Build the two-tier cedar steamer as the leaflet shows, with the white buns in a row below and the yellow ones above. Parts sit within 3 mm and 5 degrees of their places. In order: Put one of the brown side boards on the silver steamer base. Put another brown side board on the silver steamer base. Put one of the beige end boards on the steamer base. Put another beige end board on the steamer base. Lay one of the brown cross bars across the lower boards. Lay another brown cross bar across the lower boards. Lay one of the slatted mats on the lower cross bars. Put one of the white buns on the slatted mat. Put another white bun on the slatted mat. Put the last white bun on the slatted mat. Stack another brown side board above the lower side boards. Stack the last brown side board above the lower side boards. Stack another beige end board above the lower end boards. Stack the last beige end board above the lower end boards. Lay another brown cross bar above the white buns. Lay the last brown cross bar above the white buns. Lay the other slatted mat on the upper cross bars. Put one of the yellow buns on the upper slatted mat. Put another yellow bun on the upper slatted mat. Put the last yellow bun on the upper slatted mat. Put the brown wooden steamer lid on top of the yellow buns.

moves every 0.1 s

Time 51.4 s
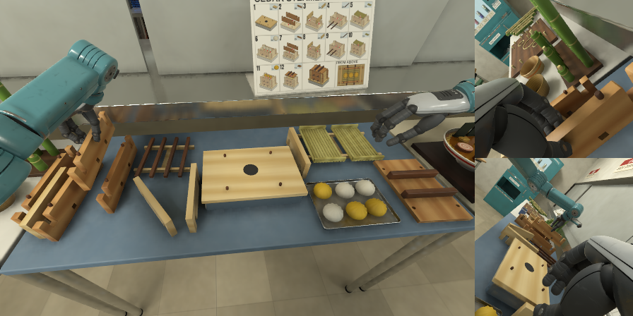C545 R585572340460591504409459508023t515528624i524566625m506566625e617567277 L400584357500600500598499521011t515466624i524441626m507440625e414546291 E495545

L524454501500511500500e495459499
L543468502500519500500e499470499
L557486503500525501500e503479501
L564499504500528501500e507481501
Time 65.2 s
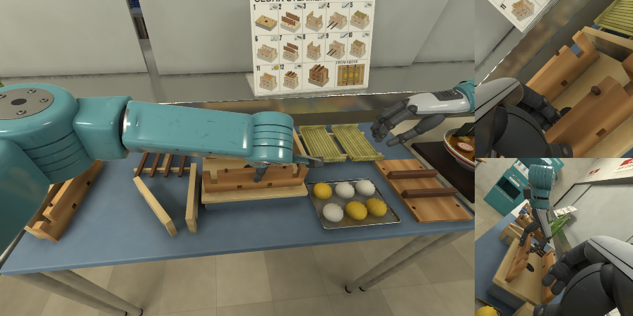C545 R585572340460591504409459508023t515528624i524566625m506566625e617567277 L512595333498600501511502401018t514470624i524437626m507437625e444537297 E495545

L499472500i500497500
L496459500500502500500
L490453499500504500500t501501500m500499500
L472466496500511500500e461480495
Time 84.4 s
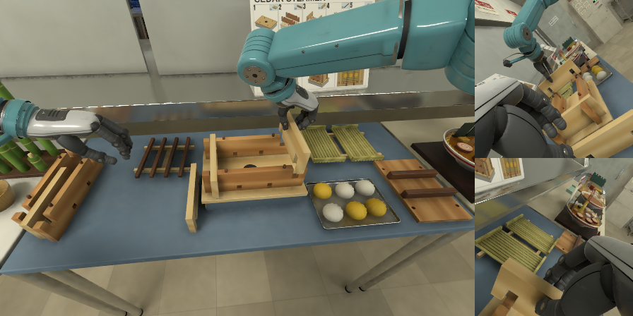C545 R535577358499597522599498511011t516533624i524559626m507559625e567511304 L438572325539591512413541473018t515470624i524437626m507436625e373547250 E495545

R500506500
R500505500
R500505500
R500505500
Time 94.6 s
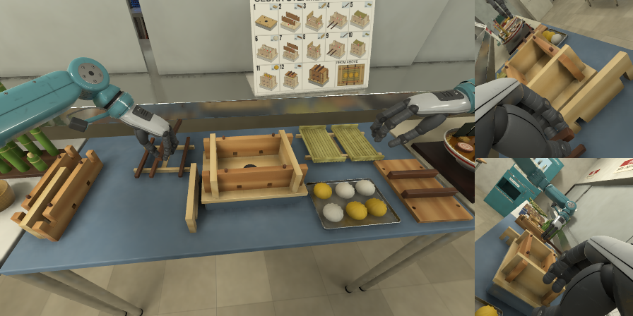C545 R586572340459591504409459508030t515524625i524570626m506569626e628537270 L453591345500600500400500496007t514465624i524444626m507442626e401546284 E495545

L545478463
L548483461500499499500e492490495
L549485460500499499500e497489498
L549485460500498498500e503489502
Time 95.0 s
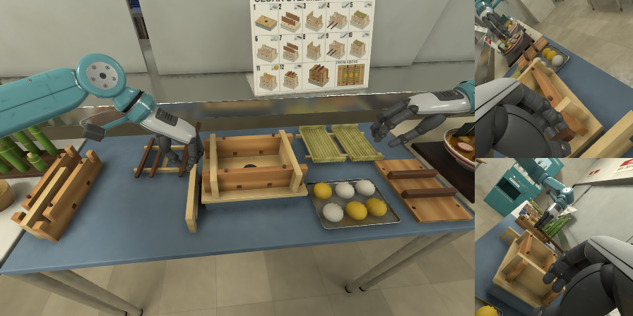C545 R586572340459591504409459508030t515524625i524570626m506569626e628537270 L473583329500600500400500494007t514465624i524444626m507442626e397541282 E495545

L550485460e507489505
L549485460499499499500e513487509
L549485460499499499500e518485511
L549484460e522483512
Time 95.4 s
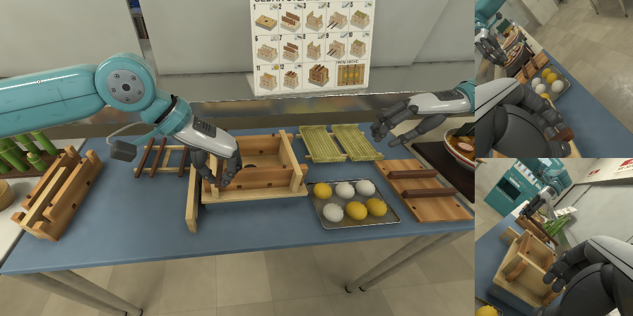C545 R585572340459591504409459508030t515524625i524570626m506569626e628537270 L494577312501600500400502492007t514465624i524444626m507442626e402535285 E495545

L549485460500499499500e527482513
L549486461e532481513
L549487461499499499500e537479512
L547491461499498498500
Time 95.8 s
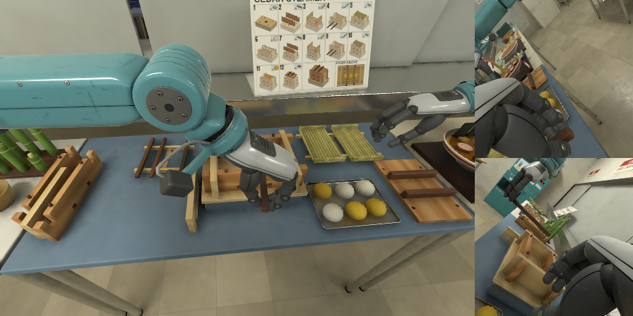C545 R585573340459591504409459508030t515524625i524570626m506569626e628537270 L515571295502600500400502491007t514465624i524444626m507442626e416527291 E495545

L540508467t504487496m499507497
L531526475
L517539486
L507545494
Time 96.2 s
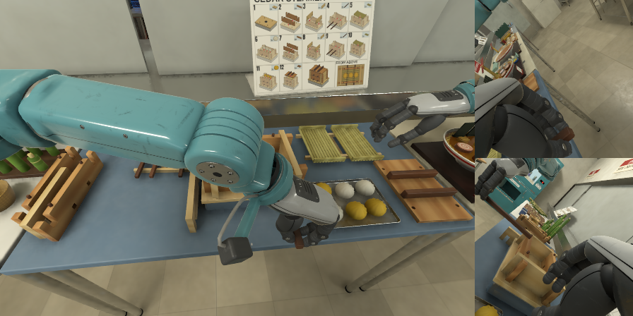C545 R585573340459591504409459508030t515524625i524570626m506569626e628537270 L527583286503600500401503490007t515465624i524444626m506443625e429528294 E495545

L501548499e504526504
L500547500
L499538500
L499527500
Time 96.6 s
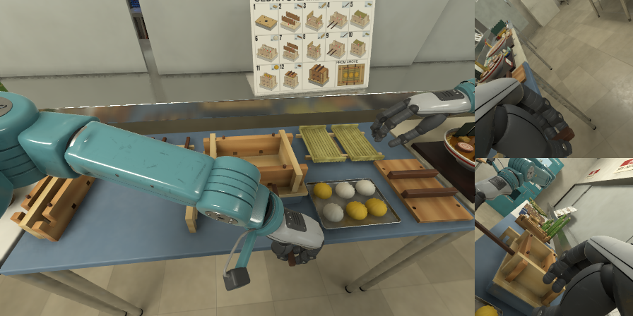C545 R585572340459591504409459508030t515524625i524570626m506569626e628537270 L527600286503600499401503490007t515465624i524444626m506443625e430539296 E495545

L500515500
L500505500
L500500500501500500500
Lt501487496m500506497
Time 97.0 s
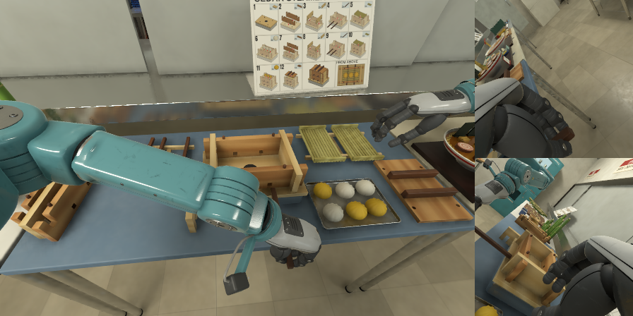C545 R586572340459591504409459508030t515524625i524570626m506569626e628537270 L527603286504600500401504490007t515465624i524444626m506443625e431542296 E495545

hold
L500500501
L501501502501498500500
L501501504502496500500
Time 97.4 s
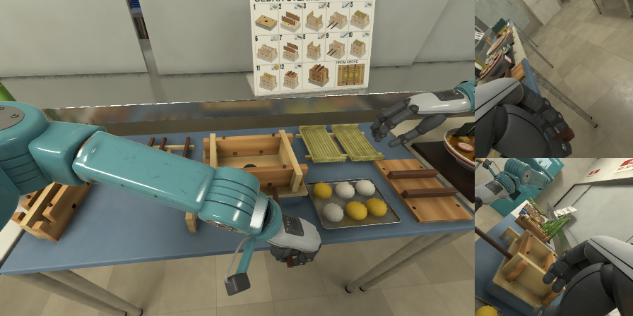C545 R586572340459591504409459508030t515524625i524570626m506569626e628537270 L527603287504600501401504488007t515465624i524444626m507443625e431542296 E495545

L501500503502497500500
L500500501
hold
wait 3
L500500501500499500500
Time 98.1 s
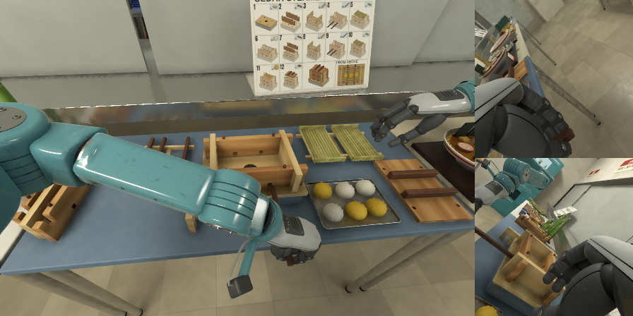C545 R586572340459591504409459508030t515524625i524570626m506569626e628537270 L527603287503600503401504486007t515465624i524444626m507443625e431542296 E495545

L500501502500498500500
L500501504
L499500505
L499500505
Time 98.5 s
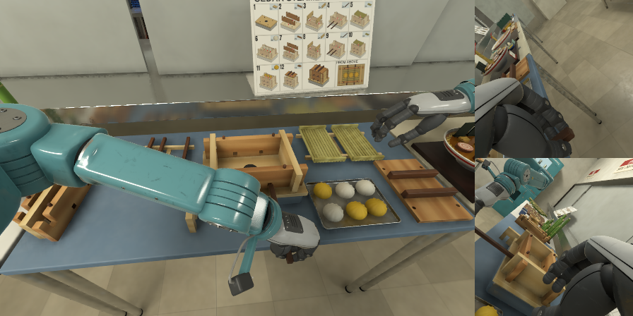C545 R586572340459591504409459508030t515524625i524570626m506569626e628537270 L527603289503600503401504485007t515465624i524444626m507443625e431542296 E495545

L499500505
L499500506
L500500506
L500500505
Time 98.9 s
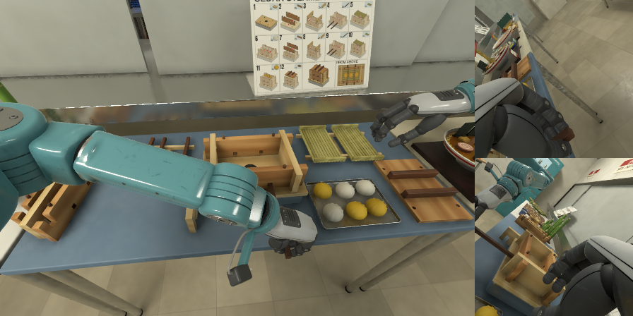C545 R586572340459591504409459508030t515524625i524570626m506569626e628537270 L527603291503600503401504484007t515465624i524444626m507443625e430542296 E495545

L500500505
L499500504
hold
L500500501
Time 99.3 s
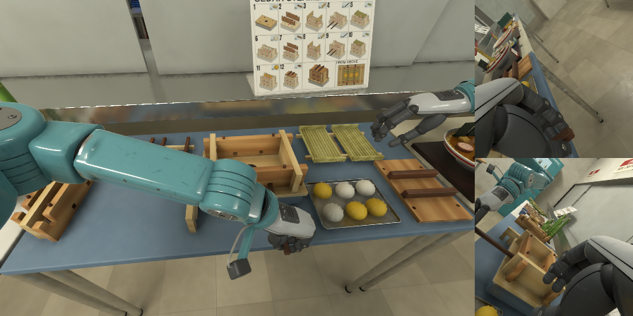C545 R586572340459591504409459508030t515524625i524570626m506569626e628537270 L526603292503600503401504484007t515465624i524444626m507443625e430542296 E495545

hold
hold
L499500510
L498500521e499494500
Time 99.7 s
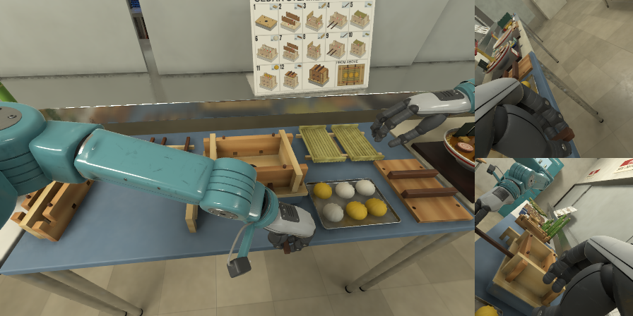C545 R586572340459591504409459508030t515524625i524570626m506569626e628537270 L526603294503600503401504485007t515465624i524444626m507443625e430542296 E495545

L497500530
L497500535
L497500537
L497500535
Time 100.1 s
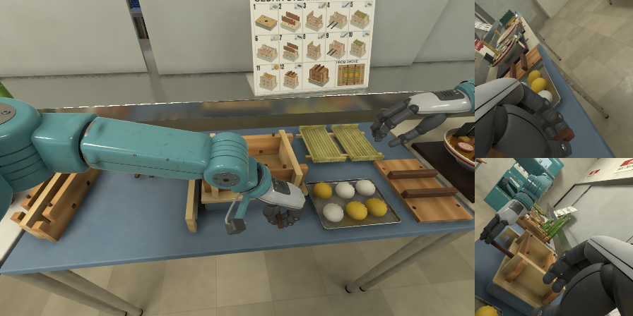C545 R586572340459591504409459508030t515524625i524570626m506569626e628537270 L525603308503600502401504485007t515465624i524444626m507443625e429541296 E495545

L497500530
L498500523
L499500513501499500500
hold
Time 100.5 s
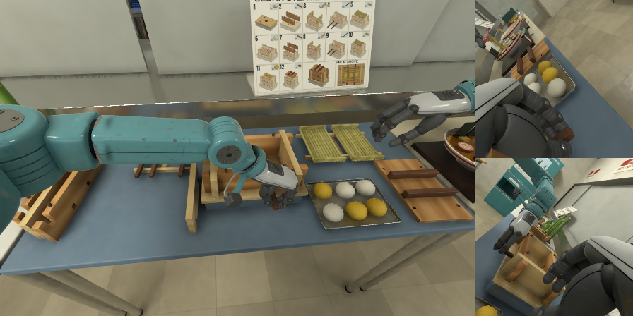C545 R586572340459591504409459508030t515524625i524570626m506569626e628537270 L524603318503600503401504484007t515465624i524444626m507443625e430543296 E495545

hold
hold
L499500502
L499500504499500500500
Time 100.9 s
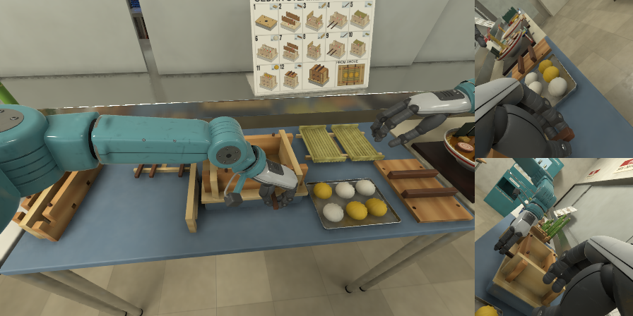C545 R586572340459591504409459508030t515524625i524570626m506569626e628537270 L524603318503600503401504484007t515465624i524444626m507443625e430543296 E495545

L499500505
L500500505
L500499506
L500499506
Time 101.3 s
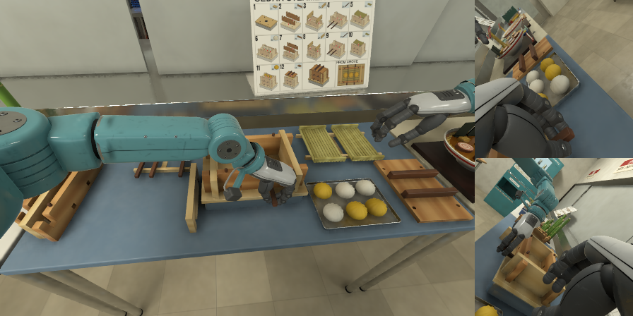C545 R586572340459591504409459508030t515524625i524570626m506569626e628537270 L523603321503600502401504484007t515465624i524444626m507443625e431544296 E495545

L499500506
L499500506
L500500505
L500500505e503498500
